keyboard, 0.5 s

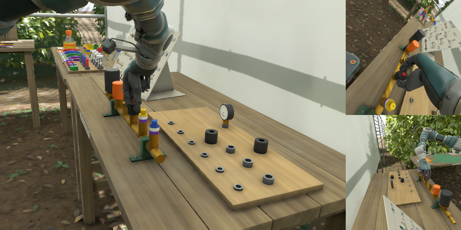R -98 262 796, 0 100 -1, -43 0 90, 30, tips 15 24 125, 24 68 126, 6 69 125, -11 43 56, -22 42 51. Base. Camera 369, 1 34 94, 100 -4 0

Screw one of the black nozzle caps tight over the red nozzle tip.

> d1 q52 z12 thumb 0 -6 0 index 0 7 0 middle 0 6 0 ring 0 -2 6 little 0 -1 5
